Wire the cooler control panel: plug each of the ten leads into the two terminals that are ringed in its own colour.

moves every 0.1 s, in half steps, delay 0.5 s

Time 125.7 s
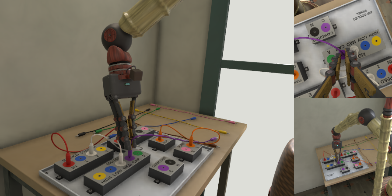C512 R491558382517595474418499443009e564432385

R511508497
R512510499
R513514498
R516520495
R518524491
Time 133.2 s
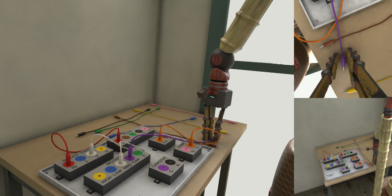C512 R564572434500600500441500581022e607415398

hold
hold
hold
hold
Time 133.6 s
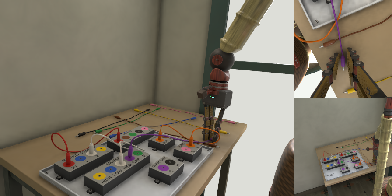C512 R564572435500600500441499581015e607415398

hold
hold
R501464494497500501500
R497424489495498504500
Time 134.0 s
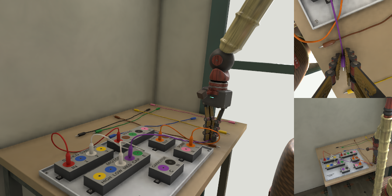C512 R564573435500600500441499581009e607415398

R493392487495498506500
R490384484494498508500
R479386471491496509500
R465396455487494511500
R447418437484492519500
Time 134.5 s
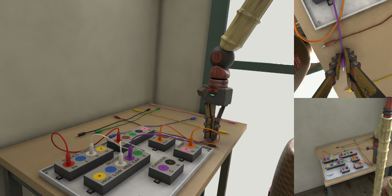C512 R563568434499600499441500580009e609414397

R438442420480492521500
R432466410477490522500
R427484406476490524500
R426494403475490526500
